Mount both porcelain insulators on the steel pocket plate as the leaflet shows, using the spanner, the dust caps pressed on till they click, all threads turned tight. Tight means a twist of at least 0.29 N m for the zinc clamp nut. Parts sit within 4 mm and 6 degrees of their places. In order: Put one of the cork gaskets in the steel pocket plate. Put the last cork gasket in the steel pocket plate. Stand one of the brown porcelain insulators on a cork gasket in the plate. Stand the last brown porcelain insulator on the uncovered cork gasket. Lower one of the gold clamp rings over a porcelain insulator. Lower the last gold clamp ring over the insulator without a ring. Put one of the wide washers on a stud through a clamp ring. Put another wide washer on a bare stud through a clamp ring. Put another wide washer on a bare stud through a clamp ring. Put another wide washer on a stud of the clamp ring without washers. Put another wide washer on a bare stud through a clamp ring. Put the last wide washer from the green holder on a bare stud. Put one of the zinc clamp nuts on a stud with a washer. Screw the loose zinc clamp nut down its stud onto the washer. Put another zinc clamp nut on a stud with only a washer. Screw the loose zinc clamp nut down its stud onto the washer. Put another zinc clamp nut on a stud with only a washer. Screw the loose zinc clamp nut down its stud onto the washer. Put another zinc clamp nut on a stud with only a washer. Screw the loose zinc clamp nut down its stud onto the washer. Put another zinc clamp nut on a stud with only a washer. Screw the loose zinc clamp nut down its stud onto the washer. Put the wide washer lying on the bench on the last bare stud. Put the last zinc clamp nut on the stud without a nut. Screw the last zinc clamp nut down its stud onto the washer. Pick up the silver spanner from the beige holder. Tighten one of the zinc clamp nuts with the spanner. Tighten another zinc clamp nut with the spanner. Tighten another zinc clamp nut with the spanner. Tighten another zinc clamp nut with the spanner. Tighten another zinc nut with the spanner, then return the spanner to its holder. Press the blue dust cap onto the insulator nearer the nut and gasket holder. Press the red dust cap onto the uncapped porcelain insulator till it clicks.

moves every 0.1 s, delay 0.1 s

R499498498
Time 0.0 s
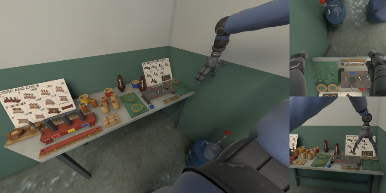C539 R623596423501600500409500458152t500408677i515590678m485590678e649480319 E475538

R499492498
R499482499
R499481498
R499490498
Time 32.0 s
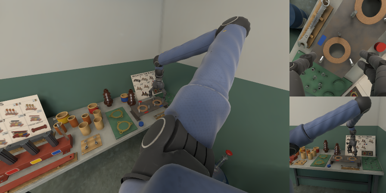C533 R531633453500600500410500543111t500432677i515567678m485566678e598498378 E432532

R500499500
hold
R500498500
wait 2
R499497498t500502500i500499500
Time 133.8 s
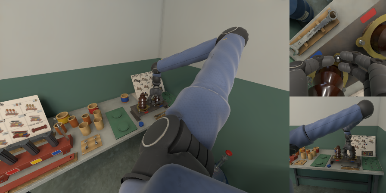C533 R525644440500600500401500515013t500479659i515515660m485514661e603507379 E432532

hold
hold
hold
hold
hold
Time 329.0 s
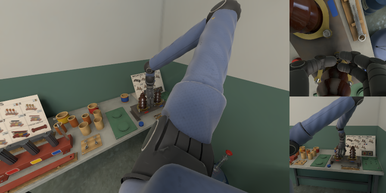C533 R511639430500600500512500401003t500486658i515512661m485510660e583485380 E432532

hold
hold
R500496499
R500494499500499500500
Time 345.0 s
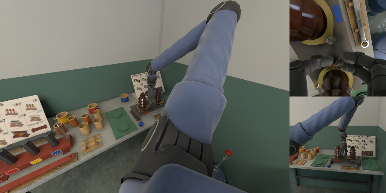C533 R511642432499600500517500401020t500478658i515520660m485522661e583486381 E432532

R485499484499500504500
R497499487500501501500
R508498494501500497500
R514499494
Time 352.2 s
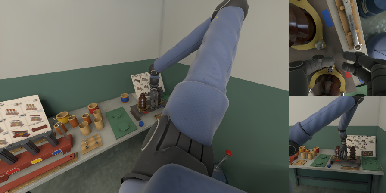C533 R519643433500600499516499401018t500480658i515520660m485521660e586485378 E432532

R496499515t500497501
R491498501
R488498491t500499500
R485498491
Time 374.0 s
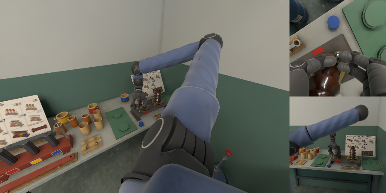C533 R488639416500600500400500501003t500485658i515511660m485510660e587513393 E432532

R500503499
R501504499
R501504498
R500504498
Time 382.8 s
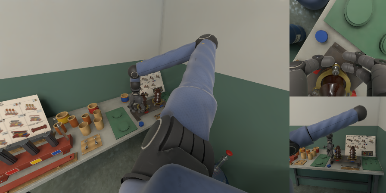C533 R486641407501600501408500540018t500479658i515520660m485520660e584512395 E432532

R507500506
R500499515
R502499516
R507499517
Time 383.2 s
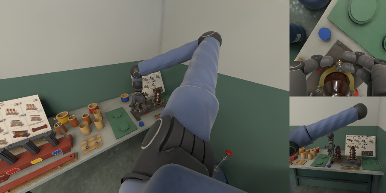C533 R488642412501600500408500540021t500478658i515520660m485523660e585511394 E432532

R503498518502500499500
R496498518504500499500
R492498508501500500500
R492498495498500501500
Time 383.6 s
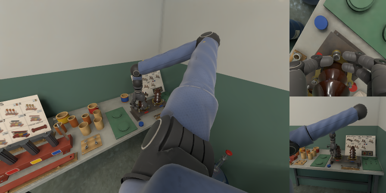C533 R487642418501600502408500540022t500476659i515520660m485521660e583512395 E432532

R489499490498500501500t500502500
R486500490
R483500496t500505499
R483500501t500508497
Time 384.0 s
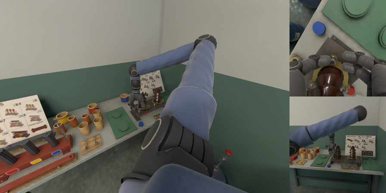C532 R482641415501600500408501540027t500471661i515520660m485521660e581516398 E432532

R487501497t500510496
R494501489t500511496
R510500480t500504499
R523497476t500498501
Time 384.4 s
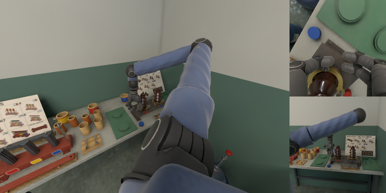C533 R481642410501600500408501540016t500482657i515520660m485521660e581516398 E432532

R523496482500500501500
R516498493t500497501
R507499506
R500499515
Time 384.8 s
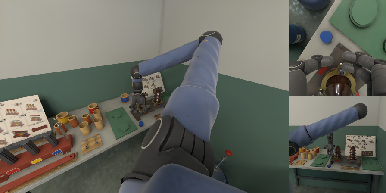C532 R488642408500600500408500540019t500479658i515520660m485521660e585510394 E432532

R502499516
R507499516
R503498518502501499500
R496498518504501498500
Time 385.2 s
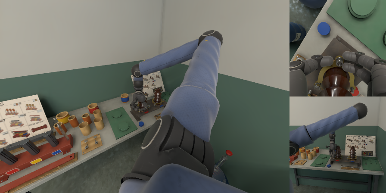C533 R488642416501600501408500540020t500478658i515520660m485521660e585510394 E432532

R492499508501500500500
R492499495498500501500
R490499490498500501500
R486500490
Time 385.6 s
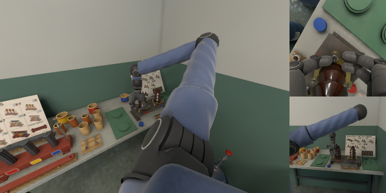C533 R484642416501600500408501540025t500473660i515520660m485521660e582513396 E432532

R483501496t500505499
R483500501t500507498
R487500497t500509497
R494501489t500510496
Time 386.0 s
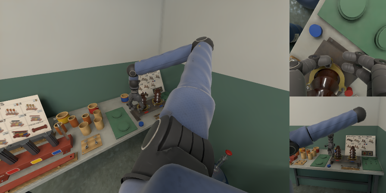C532 R479642415501600500409500540021t500477659i515520660m485521660e580518400 E432532

R510500480t500504499
R523497476t500499500
R523496482t500497501
R516498493
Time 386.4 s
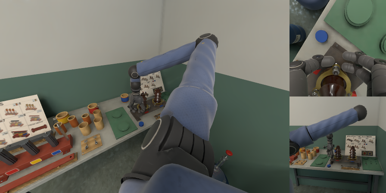C532 R487642407500600501408500540019t500479658i515520660m485521660e584511395 E432532

R506499506
R500499515
R502499516
R508499516
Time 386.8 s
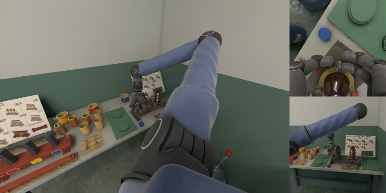C533 R488642412500600500408500540020t500478658i515520660m485522660e585510394 E432532

R505499512
R499499508
R497499504m500498500
Rm500499500
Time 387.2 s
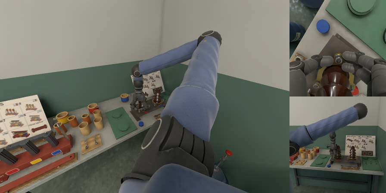C533 R488642416500600500408500540020t500478658i515520660m485520660e584511394 E432532

R500498499
hold
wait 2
R498498505503500499500
R496498509504500499500
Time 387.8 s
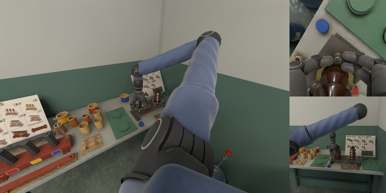C533 R488642416501600501408500540019t500478658i515520660m485520660e584511395 E432532

R495498502501500500500
R494499494498500501500
R490500490497500501500
R486500490t500504499
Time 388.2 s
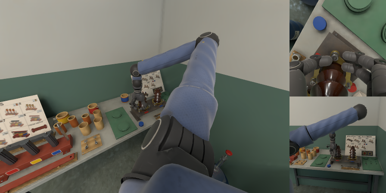C533 R486642417501600501408500540023t500475659i515520660m485520660e582513396 E432532

R483500496
R483500502t500508498
R486500497t500510497
R494501489t500511497
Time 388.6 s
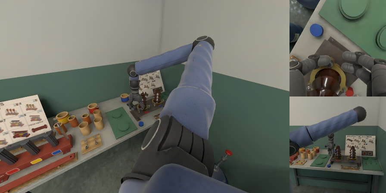C532 R480642415500600500409500541022t500475659i515520660m485520660e579518400 E432532

R510500480t500503499
R523497476t500498501
R523496482t500496501
R516498492
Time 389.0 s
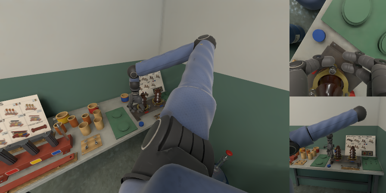C533 R485642407500600501408500540017t500480658i515520660m485520660e584511394 E432532

R506499506
R500499515
R503499516
R507499517
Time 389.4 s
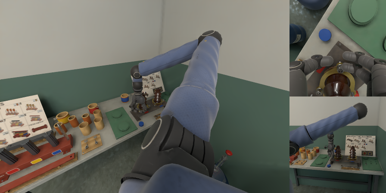C533 R487642411500600500408500540020t500478659i515520660m485522660e585510394 E432532

R503498518503500499500
R496498518504500499500
R492499508501500500500
R492499495498500501500
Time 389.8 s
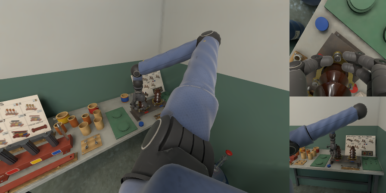C533 R487642418501600503408500540021t500477659i515520660m485520660e583511395 E432532

R490499490498500501500
R486500489t500503499
R483500496t500505499
R483500502t500508498
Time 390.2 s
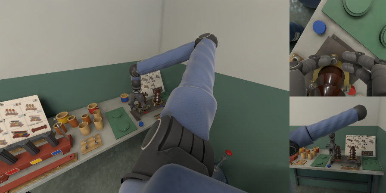C532 R482642415501600500408500540026t500471661i515520660m485520660e580515398 E432532

R487500497t500510497
R494501489t500512496
R509501480t500503499
R523498476t500498501
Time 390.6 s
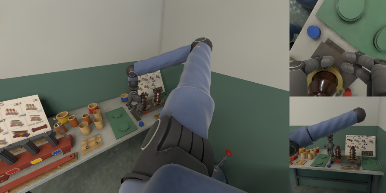C533 R481643410501600500408500540016t500482657i515520660m485520660e581516398 E432532

R524496482
R516497492t500497501
R506499506
R500499515t500499500
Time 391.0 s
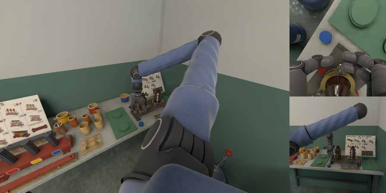C532 R487642408500600501408500540019t500478659i515520660m485520660e585510394 E432532

R502499516
R507499517
R503498518502501499500
R496498518504501498500
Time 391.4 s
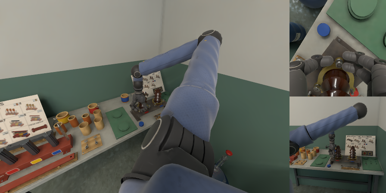C533 R488642416501600501408500540020t500478659i515520660m485521660e584510394 E432532

R492499508501500500500
R492499495498500501500
R490499489498500501500
R486500489t500503499
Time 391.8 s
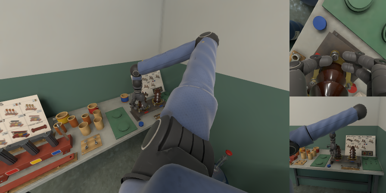C533 R486642417501600501408501540023t500475659i515520660m485520660e582512396 E432532

R483500496t500505499
R483500502t500507498
R486500498t500509497
R495501489t500510497
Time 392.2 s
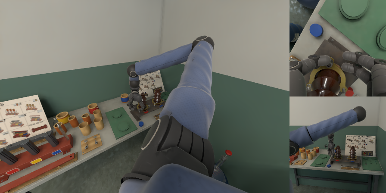C532 R480642415501600500409500540022t500475659i515520660m485520660e579518400 E432532

R510500479t500503499
R523497475t500499501
R523496482t500497501
R516497493
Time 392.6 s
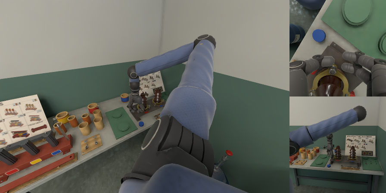C533 R485643407501600501408500540018t500480658i515520660m485520660e584511394 E432532

R506499506
R500500515
R502499516
R508499516
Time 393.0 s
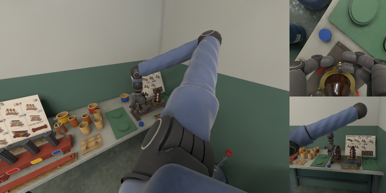C533 R487643411500600500408500540020t500478659i515520660m485521660e584510394 E432532

R505498512
R499498508
R497498504
hold
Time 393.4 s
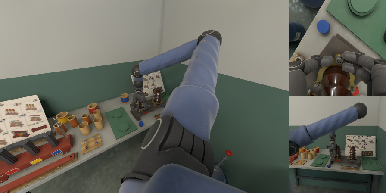C533 R488643416500600500408500540019t500478659i515520660m485521660e584510394 E432532

R500499499
hold
R500498500
R499498505502500499500
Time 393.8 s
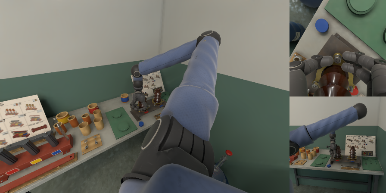C533 R488643417501600501408500540019t500478659i515520660m485520660e584510394 E432532

R497498509504500499500
R495498502501500500500
R493499493498500502500
R489499490498500502500
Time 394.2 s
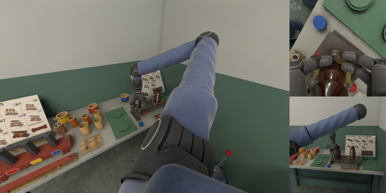C533 R486643417501600501408500540023t500475659i515520660m485520660e583511395 E432532

R485499490t500504499
R483500496e492518511
R483500501t500508497
R486500497t500510496
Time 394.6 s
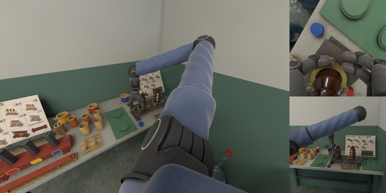C532 R480642415500600501409499540022t500475659i515520660m485520660e580517399 E432532

R494501489t500511496
R510500480t500503499
R522497476t500498501
R523496482500500500500
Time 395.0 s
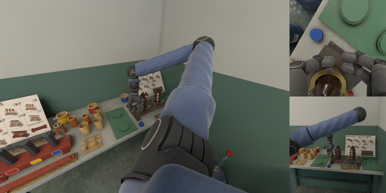C533 R484643408500600501408499540017t500481658i515520660m485520660e583513396 E432532

R517497493t500497501
R506499506
R500499515
R502499516
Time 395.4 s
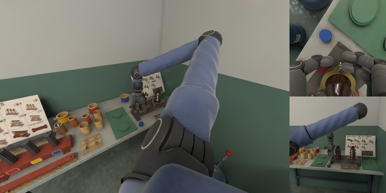C533 R487643411500600500408500540020t500478658i515520660m485521660e585510394 E432532

R508499515
R505499512
R499498508
R497498504
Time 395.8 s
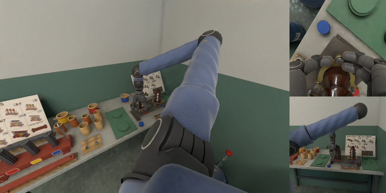C533 R488643416500600500408500540020t500478658i515520660m485521660e584510394 E432532

hold
R500498499
hold
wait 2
R499499505502500499500
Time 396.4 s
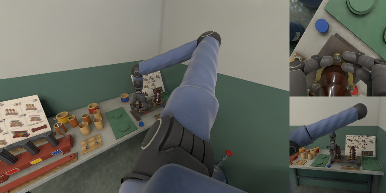C533 R488643416500600500408500540020t500478658i515520660m485520660e584511394 E432532

R497499510504500499500
R495499503501500500500
R493498493497500501500
R489499489
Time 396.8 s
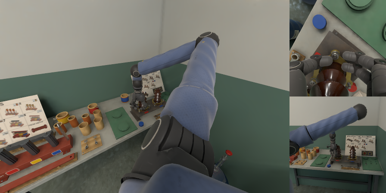C533 R487643418501600502408500540022t500475659i515520660m485520660e583512395 E432532

R485500490499500501500t500504499
R483501496t500506499
R483501502t500509498
R486500497t500511496
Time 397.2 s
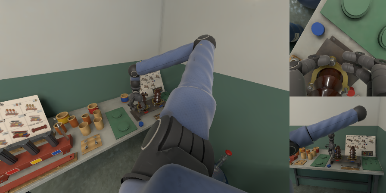C532 R481643415500600500408500540027t500471661i515520660m485520660e580517399 E432532

R494500489t500511496
R510500479t500502499
R523497476t500498501
R524496482t500496501
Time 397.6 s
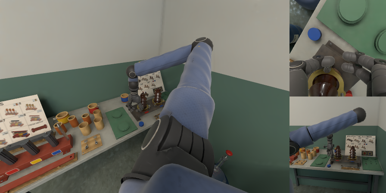C533 R484643408500600500408500540017t500481658i515520660m485520660e583513396 E432532

R517498493
R506499506
R500499515
R502499516
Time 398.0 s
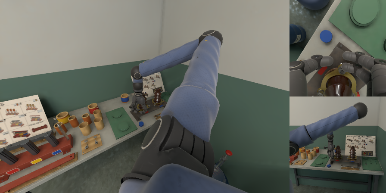C532 R487643409499600500408500540020t500478658i515520660m485520660e585510394 E432532

R507499516
R504499512
R499498508
R497498504
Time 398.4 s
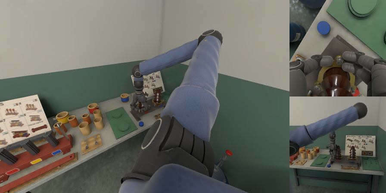C533 R488643415500600500408500540020t500478658i515520660m485521660e584510394 E432532

hold
hold
hold
hold
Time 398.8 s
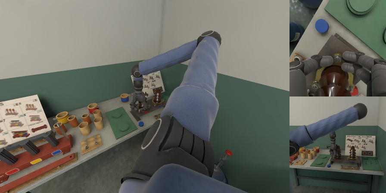C533 R488643416500600500408500540020t500478658i515520660m485520660e584510394 E432532

R494499494
R488499487
R491499481
R498498478
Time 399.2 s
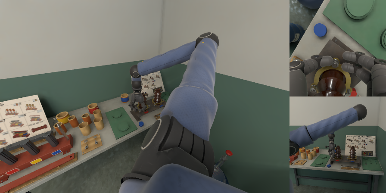C533 R485643410500600500408500540020t500478658i515520660m485520660e583512396 E432532

R507498482
R513498491
R508498504
R501498514
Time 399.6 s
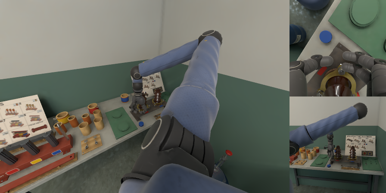C532 R487643409500600500408500540020t500478658i515520660m485521660e585509394 E432532

R502500516
R507499515
R504498512
R499498509
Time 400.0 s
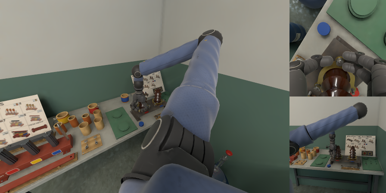C533 R489643414500600500408500540020t500478658i515520660m485521661e585509393 E432532

R497499504
R498499500
hold
hold
